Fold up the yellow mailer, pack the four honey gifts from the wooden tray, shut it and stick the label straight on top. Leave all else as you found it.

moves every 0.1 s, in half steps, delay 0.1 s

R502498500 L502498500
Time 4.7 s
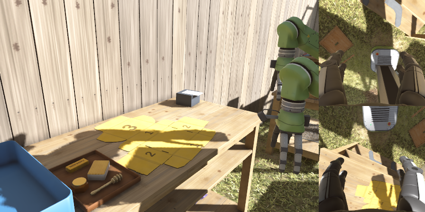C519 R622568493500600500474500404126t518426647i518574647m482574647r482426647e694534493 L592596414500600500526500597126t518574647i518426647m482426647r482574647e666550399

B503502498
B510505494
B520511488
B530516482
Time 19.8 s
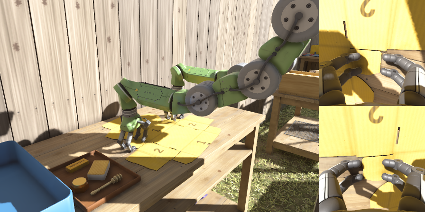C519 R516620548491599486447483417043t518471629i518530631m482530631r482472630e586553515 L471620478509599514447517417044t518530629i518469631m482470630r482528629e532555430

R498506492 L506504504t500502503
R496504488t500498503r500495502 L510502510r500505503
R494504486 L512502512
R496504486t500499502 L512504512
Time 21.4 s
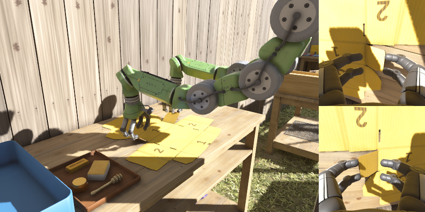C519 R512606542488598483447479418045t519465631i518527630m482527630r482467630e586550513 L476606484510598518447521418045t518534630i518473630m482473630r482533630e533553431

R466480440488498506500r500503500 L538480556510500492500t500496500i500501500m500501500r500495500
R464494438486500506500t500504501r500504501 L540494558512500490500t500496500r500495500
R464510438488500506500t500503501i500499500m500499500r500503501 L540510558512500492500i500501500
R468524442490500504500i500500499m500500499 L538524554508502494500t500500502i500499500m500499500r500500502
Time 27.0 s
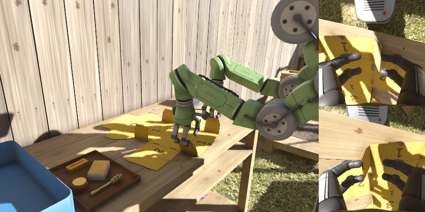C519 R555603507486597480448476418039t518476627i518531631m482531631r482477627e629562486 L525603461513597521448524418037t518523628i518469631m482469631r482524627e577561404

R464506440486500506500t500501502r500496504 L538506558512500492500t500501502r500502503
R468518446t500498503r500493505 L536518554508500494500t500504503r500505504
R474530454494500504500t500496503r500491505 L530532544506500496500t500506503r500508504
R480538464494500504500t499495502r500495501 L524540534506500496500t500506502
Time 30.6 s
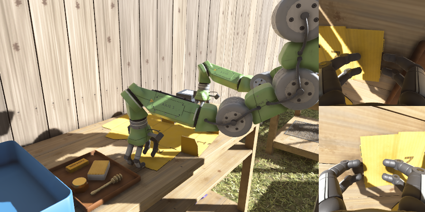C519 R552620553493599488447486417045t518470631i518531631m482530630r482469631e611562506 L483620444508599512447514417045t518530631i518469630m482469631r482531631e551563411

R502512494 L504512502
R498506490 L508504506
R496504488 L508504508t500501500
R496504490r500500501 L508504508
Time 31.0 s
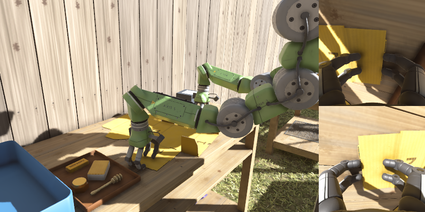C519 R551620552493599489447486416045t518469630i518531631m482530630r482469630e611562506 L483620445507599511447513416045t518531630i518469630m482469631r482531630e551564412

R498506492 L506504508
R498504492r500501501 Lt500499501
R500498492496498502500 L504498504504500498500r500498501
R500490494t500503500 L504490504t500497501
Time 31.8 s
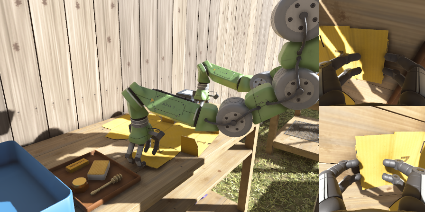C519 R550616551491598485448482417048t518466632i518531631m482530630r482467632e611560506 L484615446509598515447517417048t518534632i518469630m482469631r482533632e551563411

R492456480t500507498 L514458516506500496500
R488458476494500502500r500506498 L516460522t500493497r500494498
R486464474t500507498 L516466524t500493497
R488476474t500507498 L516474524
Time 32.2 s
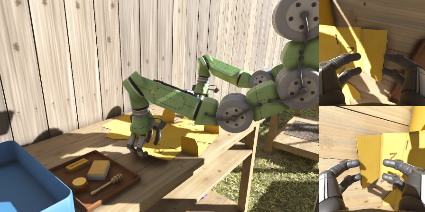C519 R549607548489598483448480417046t518469631i518531631m482530630r482469630e610557506 L486607449510598517447519417046t518531630i518469630m482469631r482531630e551559412

R492488480r500505499 L512488516502500498500t500494498
R498500492 L504500506
R508514508500500500500r500502501 L494512488t500499500
R518526522502500498500r500501501 L486524474498500500500t500503502
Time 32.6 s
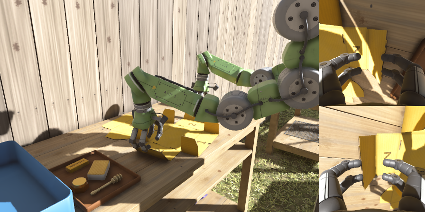C519 R548606547489598483448480417042t518473629i518531631m482530630r482473629e610557506 L486606450510598517448520417040t518526629i518469630m482469631r482530630e551559412

R522538528t500500501r500499501 L482538468496500502500t500504502r500498500
R520544528504500498500t500497501r500497501 L484546470r500502501
R514554516t500496501 L490552480496500504500t500502500
R506554506506500498500 L498552492496500504500t500501500
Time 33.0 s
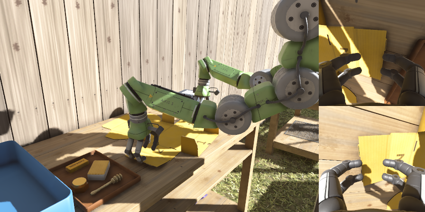C519 R552615553491598485448482417043t518471630i518531631m482530630r482471631e611560507 L483615444510598515448518417044t518530630i518469630m482469631r482529630e550562411

R500536498 L504536500
R498516494r500499500 L506516504r500501500
R494504486 L510504510
R492502480 L514502518
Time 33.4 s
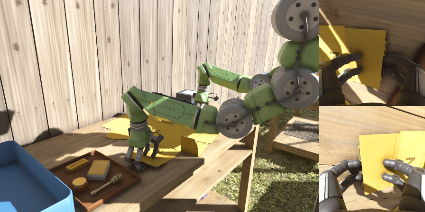C519 R551620552492599487448485416044t518470630i518531630m482530630r482470630e611561506 L483620445508599514447516417045t518530630i518469630m482469631r482530630e551564411

R490498476 L516498522
R488492476 L516492522
R488478480498500502500 L512478518
R490462482496500502500 L512462516504500498500
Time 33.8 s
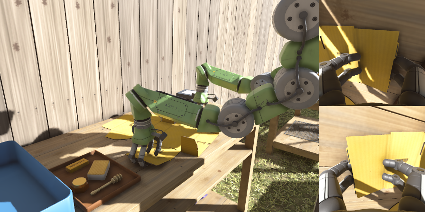C519 R548619547491599487448484416045t518470630i518531630m482530630r482469631e611562504 L486619449508599513447516417045t518530630i518469630m482469631r482531631e553564412

R492448480494500502500 L514448518
R490440478494500502500 L516440520504500496500
R484432472496500504500 L518432526504500496500
R478428464496500504500 L524428536506500496500
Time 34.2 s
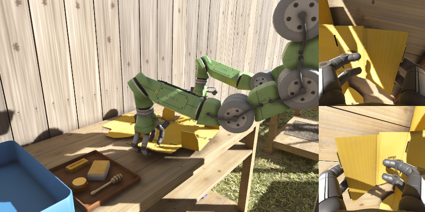C519 R546607543489598483448480417045t518470630i518531630m482530630r482469631e610558504 L489607454510598516448519417045t518530630i518469630m482469631r482531631e552559413

R472428452496500502500 L532428548
R466432442494500502500r500502499 L538432556504500496500
R458440432 L544440566504502496500r500497499
R454450424494500502500r500502499 L548452572504502496500
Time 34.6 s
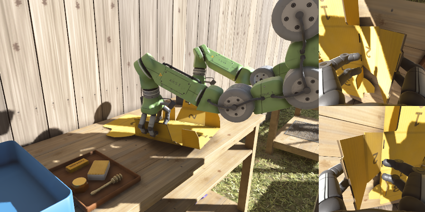C519 R538593531488597481448477418045t518469631i518531630m482530630r482469630e607553502 L496593466512597519448523418045t518531631i518469630m482469631r482531631e554552416

R452464422r500502500 L550466576504500496500
R452476422496500504500r500502500e480494484 L550476576506500496500e502492514
R458490428r500501500 L544490570504500498500
R470500446 L534498552
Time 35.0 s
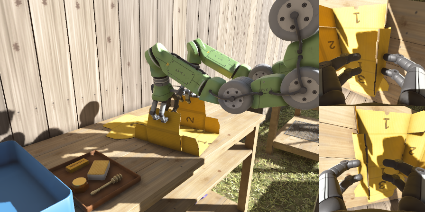C519 R528588516486597479448475418045t518469631i518531630m482530630r482470630e603552498 L506588481514597522448526418045t518531631i518469630m482469631r482530630e555549421

R500500498500500500500r500499500 L504500502500500500500t500499500r500500501
R534498550 L470498448498500502500
R558510586502500498500 L448510412
R564524596504500496500 L439524400496500502500
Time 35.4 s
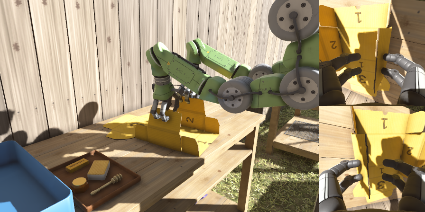C519 R533588523487597479448475418045t518470630i518531630m482530630r482469630e605552500 L502588474513597521448524418045t518530631i518469630m482469631r482530631e555549419

R565534598506500496500 L439534400496500504500
R558536592 L442534408494500504500
R550518576506500496500 L452516420492500504500
R540490558508500494500 L464488438492500506500
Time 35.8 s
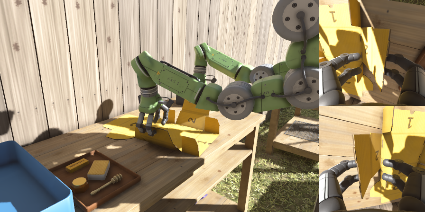C519 R544595541489598482448479418045t518470630i518531630m482530630r482469630e609552505 L490594456511598517448521417044t518530631i518469630m482469631r482530631e551552414

R518452524508500496500 L486454472
R500434496 L504434502
R496450486 L510450510
R498478492 L506480504498500500500
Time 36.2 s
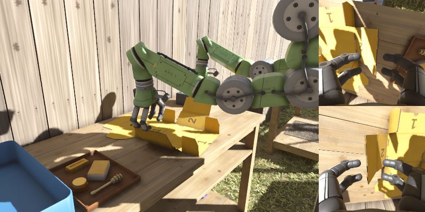C519 R546584544490598485447483417045t518470630i518531630m482530630r482469630e608546505 L489584453509598515447518417044t518530631i518469630m482469631r482530631e551545414

hold
hold
hold
hold
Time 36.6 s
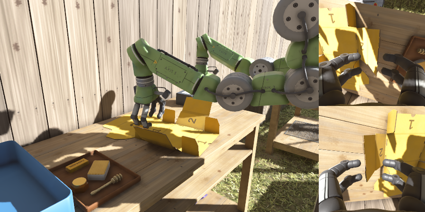C519 R546584544491598485447483417045t518470630i518531630m482530630r482469630e608546505 L488584453509598515447517417044t518530631i518469630m482469631r482530631e551545414

Lt500502502i500499502m500499502r500502501
Lt500510509i500490510m500490510r500511509
Lt500523516i500474516m500474516r500527516
Lt500537514i500467514m500467514r500533514
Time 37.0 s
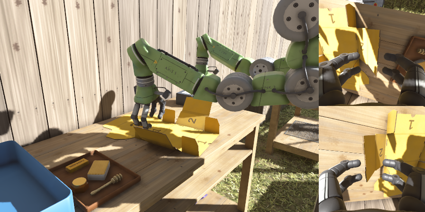C519 R546584543491598485447483417045t518470630i518531630m482530630r482469630e608546505 L489584453509598515447517417066t519540640i518458640m482458640r482542640e551545414

Li500472507m500472507r500528507
Lt500519500i500483501m500482501r500518501
Lt500509498i500490499m500490499r500510499
Lt500505499
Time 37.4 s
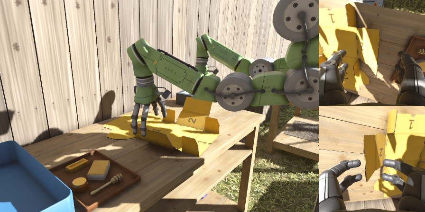C519 R546584543491598485447483417045t518470630i518531630m482530630r482469630e608546505 L489584453509598515447517417126t519571647i518429647m482428647r482572647e551545414

hold
hold
Rt500498502i500502502m500502502r500499502
Rt500491508i500511510m500511510r500489510
Rt500478515i500526516m500527516r500474516
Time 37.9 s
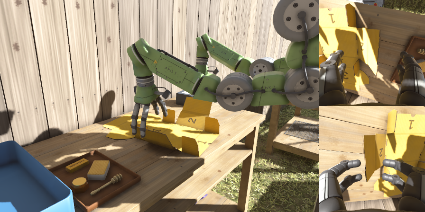C519 R546584543491598485447483417047t518469632i518532632m482532631r482468632e608546505 L489584453509598515447517417126t519574647i518426646m482426646r482573646e551545414

Rt500463514i500532514m500533514r500467514
Ri500528507m500528507r500472507
Rt500479501i500517501m500516501r500483501
Rt500491499i500510500m500510500r500490500
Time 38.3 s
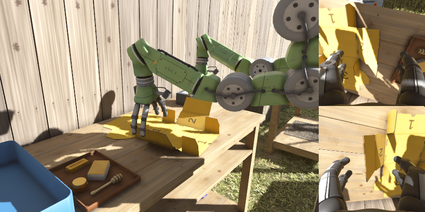C519 R546584543491598485447483417119t518432648i518567647m482567647r482433647e608546505 L489584453509598515447517417126t519574647i518426646m482426646r482573646e551545414

hold
Ri500502500r500498500
hold
R498500490t500509500i500494500m500494500r500506500 L500498508t500494500i500507500m500506500r500494500
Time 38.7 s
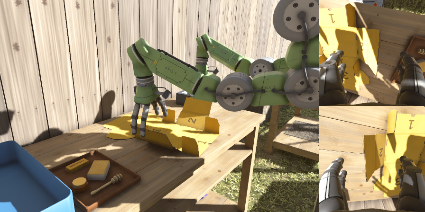C519 R546584543491598485447483417126t518426647i518574647m482575647r482426647e608546505 L489584453509598515447517417126t519574647i518426646m482426646r482573646e551545414

R488500474504500498500t500512500i500489500m500488500r500511500 L498498522498500502500t500489500i500512500m500512500r500488500
R478500458506500496500t500511499i500489499r500511499 L494500536494500504500t500488500i500512500m500512500r500488500
R470502444506500496500t500506500i500494500m500494500r500506500 L490502546494500504500t500490500i500512500m500511500r500489500
R466504434508500496500t500504501i500492502m500491502r500508502 L490502556494500504500t500493500i500512500m500511500r500489500
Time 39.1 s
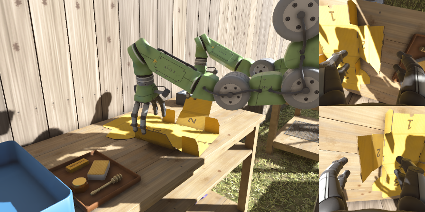C519 R542584538493599488447486416108t518438647i518562647m482563647r482437647e607547502 L487584459508599512447514416108t519563647i518438647m482438647r482562647e548545418

R462502428508500494500t500496500i500499500m500499500r500501500 L488502562492500506500t500495500i500512500m500512500r500488500
R460504424508500494500t500499499i500498499m500498499r500502499 L488500566492500506500t500495500i500512500m500511500r500489500
R460508424508500494500t500501499 L488500568492500506500t500494500i500512500m500511500r500488500
R462520428508500496500t500512501i500485501m500485501r500515501 L488506568492500506500t500492500i500512500m500512500r500488500e478482548
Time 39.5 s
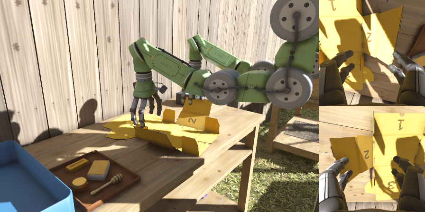C519 R534586523497600494446493416105t518437647i518559647m482560647r482441647e603548497 L484585472505600506447508416087t519555647i518452647m482451647r482549647e543543427

R464536434508500496500t500502500i500501500m500500499r500499500 L488512568494500508500t500491500i500512500m500512500r500488500
R470550444r500498500 L490524558494500506500t500491500i500512500m500512500r500488500
R478562458502500500500m500507499r500493499 L494538542496500504500t500491500i500512500m500512500r500488500
R486570468502500500500 L498550524t500491500i500511500m500512500r500488500
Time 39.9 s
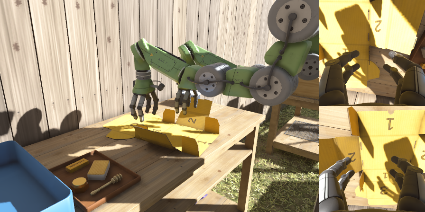C519 R527594510500600499446499416100t518441647i518557647m482557647r482443647e599555493 L482589485501600500447501416062t519545647i518466647m482465647r482535647e539541436

R490568478 L500552508t500490500i500505500m500505500r500495500
R492560484 L502546500t500488500i500505500m500506500r500495500
R494552486 L502540498500500502500t500488500
R496542490 L502532498t500497499i500507499m500508499r500492499
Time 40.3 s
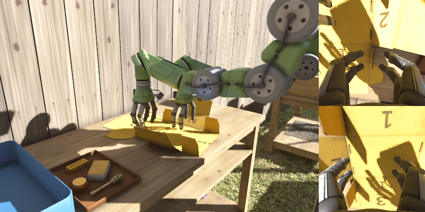C519 R524608506501600500446501416103t518440647i518559647m482559647r482441647e598561491 L481600487501600500447501415041t519532647i518474647m482473647r482526647e539546437

R498532492 L502524500t500489496i500518494m500519494r500481494
R500520494 L502516498t500496499i500503499m500503499r500497499
L502506500t500497501i500495501m500495501r500506501
R502500500 Lt500502502r500511503
